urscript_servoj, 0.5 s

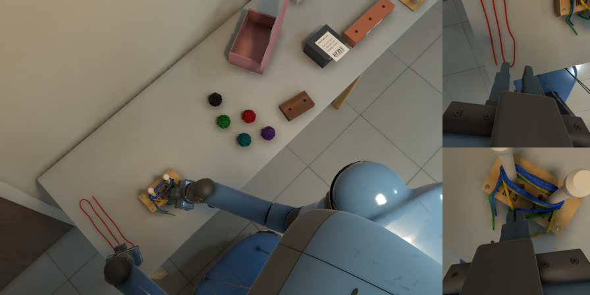R joints -23 0 79 12 -48 -22, 484 -4 858, 41 34 -85, 64 -77 0, 2. L joints 6 -10 113 8 -89 -29, 425 221 968, 25 -11 -96, -40 -91 0, 22. Torso joints 845. Base. Camera 156 73 2366, 22 -21 -95, -69 -72 0
servoj([-0.4086, -0.0012, 1.3702, 0.2049, -0.8341, -0.3878]) # right
rq_move(249) # right
servoj([0.1044, -0.1757, 1.9782, 0.1384, -1.5591, -0.5058]) # left
rq_move(196) # left
set_torso([0.845])
set_base([0.000, 0.000, 0.0000])

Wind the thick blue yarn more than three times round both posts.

servoj([-0.4084, 0.0012, 1.3661, 0.2051, -0.8333, -0.3883]) # right
rq_move(195) # right
servoj([0.1159, -0.1510, 1.9161, 0.1182, -1.5622, -0.4781]) # left
rq_move(209) # left
